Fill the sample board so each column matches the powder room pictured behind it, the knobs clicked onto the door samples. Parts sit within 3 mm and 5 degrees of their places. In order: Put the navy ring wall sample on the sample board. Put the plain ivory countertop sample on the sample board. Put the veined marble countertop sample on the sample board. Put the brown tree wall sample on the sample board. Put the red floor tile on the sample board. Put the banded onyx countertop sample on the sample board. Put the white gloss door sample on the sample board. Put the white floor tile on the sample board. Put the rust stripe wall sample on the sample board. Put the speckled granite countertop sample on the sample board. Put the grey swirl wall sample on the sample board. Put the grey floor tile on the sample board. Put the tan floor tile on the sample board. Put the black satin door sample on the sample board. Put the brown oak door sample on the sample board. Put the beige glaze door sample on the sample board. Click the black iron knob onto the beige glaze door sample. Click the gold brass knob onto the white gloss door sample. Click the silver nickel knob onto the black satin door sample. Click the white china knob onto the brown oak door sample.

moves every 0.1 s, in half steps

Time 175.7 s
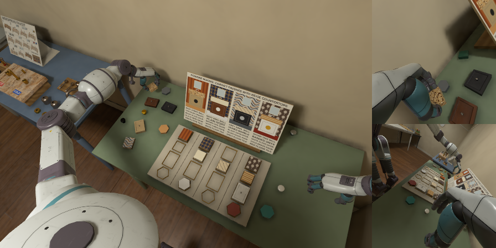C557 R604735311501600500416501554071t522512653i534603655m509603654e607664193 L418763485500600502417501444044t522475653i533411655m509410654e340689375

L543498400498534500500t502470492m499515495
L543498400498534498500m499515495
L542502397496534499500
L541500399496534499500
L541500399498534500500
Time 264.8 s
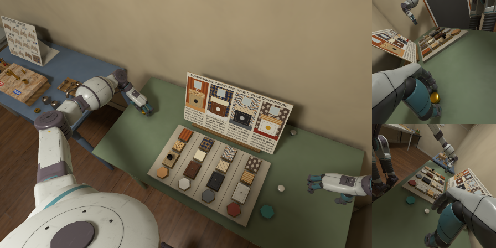C557 R604735311501600500416501554071t522512653i534603655m509603654e607664193 L403779452500600501413500549040t521472653i534412655m509412654e338688374

Lt500490500i500510500m500510500
Lt500490500i500511500m500511500
Lt499500500i500501500m500501500
Lt500493498i499503499m500503498
L500498500t502481494i499508497m500508496
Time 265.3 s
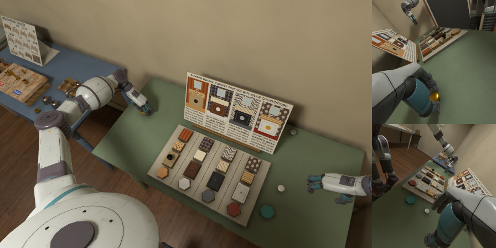C557 R604735311501600500416501554071t522512653i534603655m509603654e607664193 L403779452500600501413500549022t521463653i533420654m509421654e339688374

L500486500t503470489i498515495m499514494
L502470498t503471490i498516495
L510450489t503471490i498517495m499514495
L518440479e473468493
L537442462e469468489
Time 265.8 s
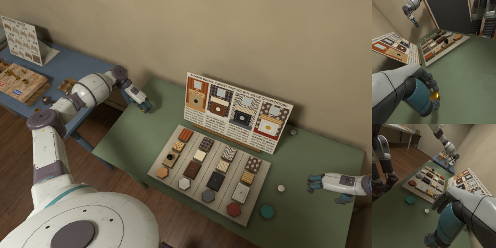C557 R604735311501600500416501554071t522512653i534603655m509603654e607664193 L406768449500600501413500549018t521461652i535421655m508423654e334684372

L556456444e472478487
L568472432t503473490i497516495e478488488
L571488427t503474491i497515495m500512495e482492489
L573496425t503475491m500511495e487496492
L575498425t503476491i497514495e494500497
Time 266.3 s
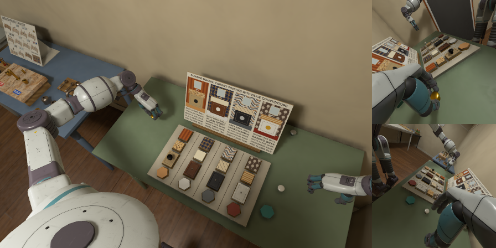C557 R604735311501600500416501554071t522512653i534603655m509603654e607664193 L424763431500600501413499549018t521461652i535422655m509423654e329680369

L575500425e500504500
L575500425t503477492e504504501
L576500423e508504503
L574500423
L574502423t503475491
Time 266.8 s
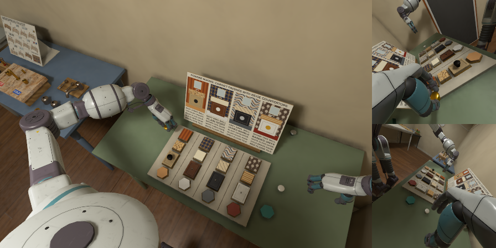C557 R604735311501600500416501554071t522512653i534603655m509603654e607664193 L444763410500600501413500549018t521461652i535422654m509423653e330681370

L575498425
L575498425e526508514
L575500425e530506517
L575498425
L573500425
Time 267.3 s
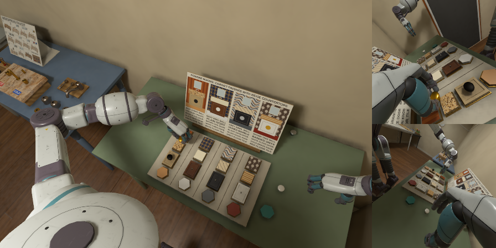C557 R604735311501600500416501554071t522512653i534603655m509603654e607664193 L465762390500600500413500549018t521461652i535422654m509423653e337684374

L575498425
L573500425e547514522
L573500425e553512523
L575500425e557516524
L576498423e561518522
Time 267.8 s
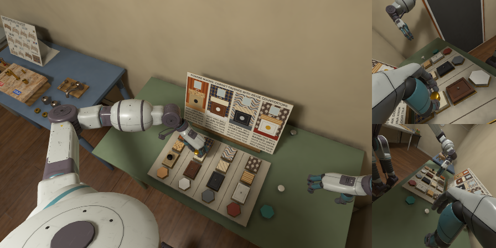C557 R604735311501600500416501554071t522512653i534603655m509603654e607664193 L485762370500600500413500549018t521461652i535422654m509423653e350688380

L574500423e565520521
L575496425e570520518
L573500425e576522517
L573500425e579522515
L575500425e583524512
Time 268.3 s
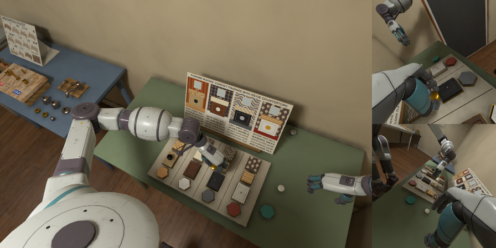C557 R604735311501600500416501554071t522512653i534603655m509603654e607665193 L504762350500600500413500549018t521461652i535422654m509423653e370694386

L575496425e586522508
L574500423e588524505
L574502423e591526501
L573502427i497515495m500510496e592526495
L566502434
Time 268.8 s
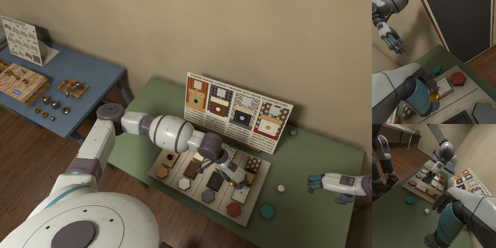C557 R604735311501600500416501554071t522512653i534603655m509603654e607664193 L524762330500600500413500550018t521461652i534422654m509423654e395700387

L554506444
L537512460
L524514476
L510510489
hold
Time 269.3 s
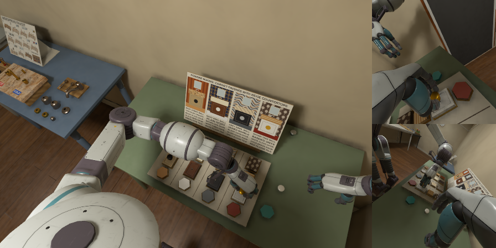C557 R604735311501600500416501554071t522512653i534603655m509603654e607664193 L532765322501600500413501549019t521461652i534422654m509423654e406705385

hold
hold
L500502502
L499506504498500498500
L497506504
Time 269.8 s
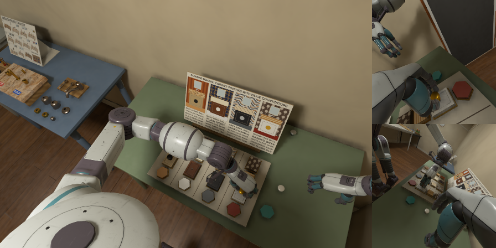C557 R605735311501600500416501554071t522512653i534603655m509603654e607664193 L532766323502600499413502549019t521461652i534422654m509423654e405705384

L498506502
L498506500
L500508500
L500508500
L500508500
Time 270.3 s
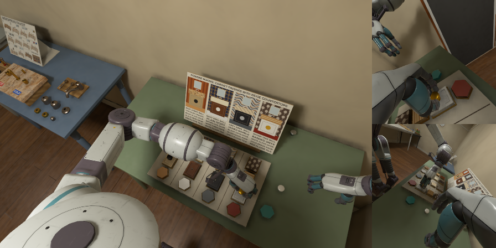C557 R604735311501600500416501554071t522512653i534603655m509603654e607664193 L532768323502600499413502549019t521461652i534422654m509423654e405706384

hold
hold
hold
L500504500
L500510500
L500514500
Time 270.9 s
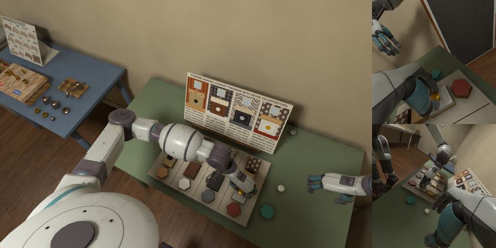C557 R604735311501600500416501554071t522512653i534603655m509603654e607664193 L532769323502600499413502549019t521461652i534422654m509423654e405707384

L500514500
L500516500
L500520500
L500524502i497516494
L500526502t503473491i497513496m499511496
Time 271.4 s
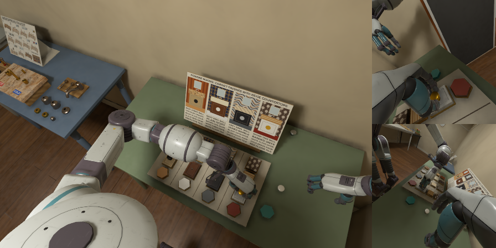C557 R604735311501600500416501554071t522512653i534603655m509603654e607664193 L532770323503600499413503549018t521462652i534422654m509424653e404708383

Lt503471489i497514495m499512495
L500524502t504470489
L500518502
L500510502
L500504500e502494502
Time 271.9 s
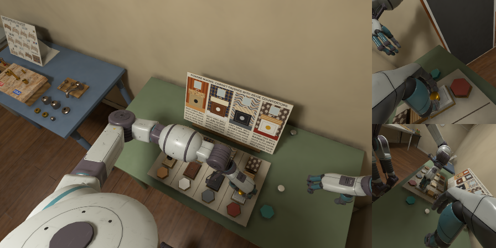C557 R604735311501600500416501554071t522512653i534603655m509603654e607664193 L532770323502600499413503550018t521462652i534422654m508424653e404708383

L500498500
L500496500
L500494500
hold
hold
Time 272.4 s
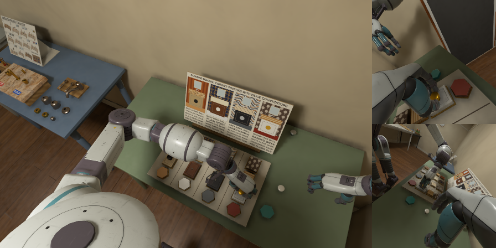C557 R604735311501600500416501554071t522512653i534603655m509603654e607664193 L532769323502600499413502549018t521462652i534422654m508424653e405707384

hold
R502506514500502500500t500503500i500498500m500499500 L500502500t503477493i498511497m500509497
R501512531500504500500t500506500i500495500m500495500 L500506500t501492498i499504499m500503499
R502520551500506500500t500509500i500492500m500492500 Lt500501500i500500499m500500499
R503526567502510500500t500505500i500490500m500490500 Li500500499m500500499
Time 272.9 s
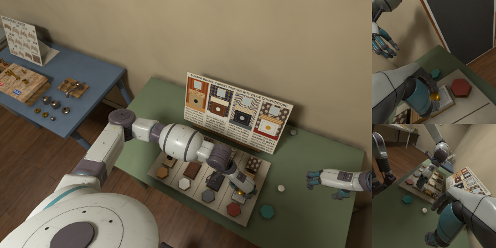C557 R605737317501600500417501556061t522518653i534598655m509599654e608666198 L531769323502600499413502549021t521463653i534421654m508423653e405707384

R505532582502512500500t500504500i500495500m500495500 Lt500500499i500499500m500499500
R505534590502512500500t500503500i500496500m500496500 Lt500500499i500499500m500499500
R504536594500514500500e509518581 Lt500502500i500497500m500497500
R504536596500514498500t500503500e505516580 L500498500t500507500i500493500m500491500
R504534596502514498500t500504500i500497500m500498500e503518582 L500484500t500512501i499489501m500488501
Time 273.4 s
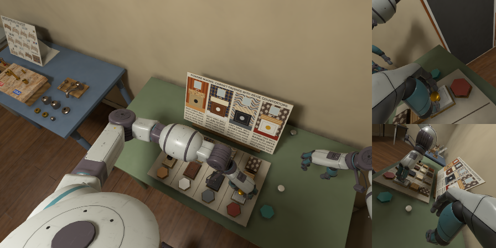C557 R606746341499600499425500566049t522523653i534591655m509591654e610671218 L532770323502600499413502549029t521467652i534417654m508419653e405707384

R504534596502514498500t499500500i500499500m500500501e498520583 L500468502t500509501i499492501m501490501
R504536596502514498500t499500500m500499500e494522584 L491464507
R504534596502514498500i500501500m500501500e490522585 L481460515
R504534596502514498500t500501500i500501500e488522585 L464456531
R502538596502514498500e483522586 L448452542
